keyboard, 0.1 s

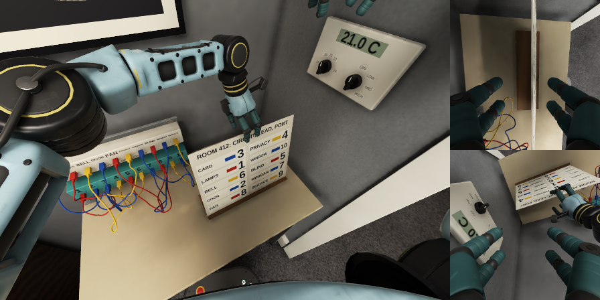R 202 66 392, -3 99 17, -99 0 -16, 60, tips 19 -38 131, 19 38 131, -19 38 131, -19 -37 131. L 61 361 381, 25 97 -1, 44 -12 -89, 59, tips 19 38 131, 19 -38 131, -19 -37 131, -19 40 130. Base. Camera 1446, 0 77 63, 100 0 0

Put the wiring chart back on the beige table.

L> a5 r13 s2
